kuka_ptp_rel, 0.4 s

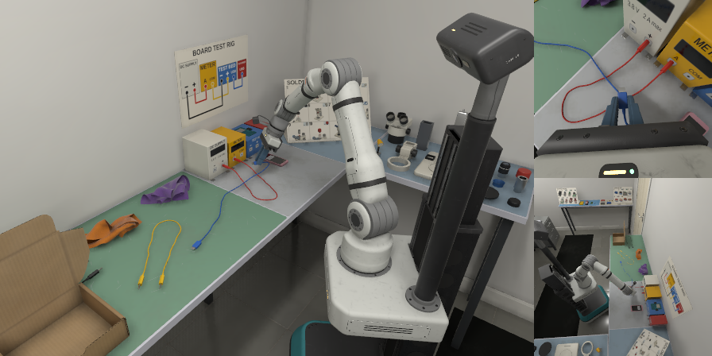R joints 59 28 102 35 49 -100, 424 -424 81, 42 14 -89, 30 -95 0, 16. Torso joints 385. Base. Camera 299 905 800, 6 -86 -51, -100 -8 2

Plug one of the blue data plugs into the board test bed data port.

PTP_REL {A1 6.35, A2 5.60, A3 -9.70, A4 -1.91, A5 -4.88, A6 19.86}
GRIP(0.1)
